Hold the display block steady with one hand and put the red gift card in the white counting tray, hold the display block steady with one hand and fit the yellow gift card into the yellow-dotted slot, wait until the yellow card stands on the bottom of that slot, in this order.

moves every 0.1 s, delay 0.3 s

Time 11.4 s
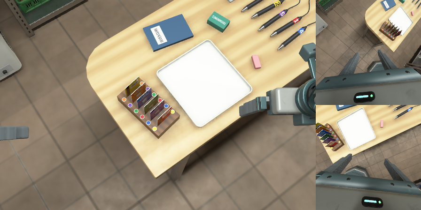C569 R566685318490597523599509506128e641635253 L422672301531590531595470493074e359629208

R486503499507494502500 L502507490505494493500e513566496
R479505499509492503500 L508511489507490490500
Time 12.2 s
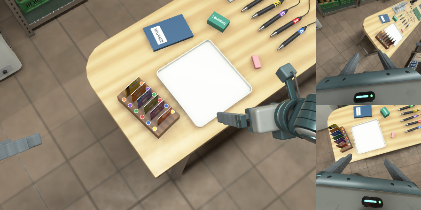C569 R552689319479590539596512525128e640643253 L433680299537580548588454509074e366671208

R483504499507494503500 L529508509493493501500
R483504499507494503500 L531508510493493502500
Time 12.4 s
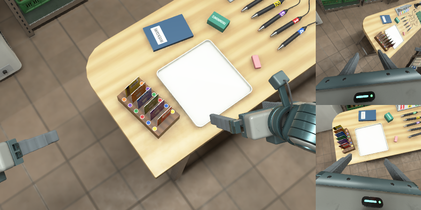C569 R548690319475587543594512531128e640645253 L441683301533582547588455517074e366666213

R483505499507494503500 L533508511492494503500
R481506499508493503500 L537509512491493504500
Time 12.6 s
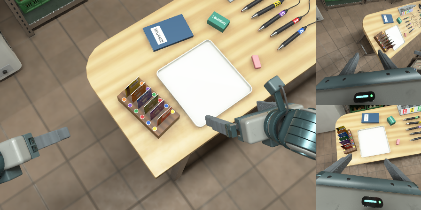C569 R545691319472585545593512534128e640647253 L445685303530584545587457523074e368665220

R477508499510492503500 L544510514489492504500
R472511499512490504500 L552512517488490505500e555506570
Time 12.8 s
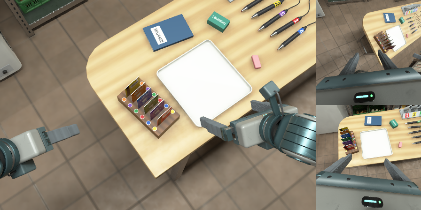C569 R543692320470583547592512537128e640649252 L449686304528586542587458527074e373669229

R469514499513489504500 L557513519487489506500e555489570
R468517498513489505500 L559513519486488506500e552475565
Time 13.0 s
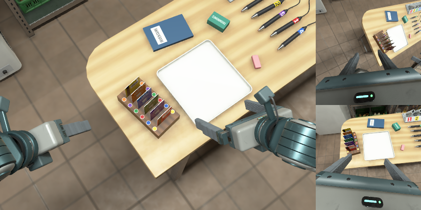C569 R539693320467580550590512542128e639651252 L456688307524589538586462534074e381672240

R468519498513489505500 L559513519486488506500e553469560
R468520498513489505500 L559514518486489505500e554466554
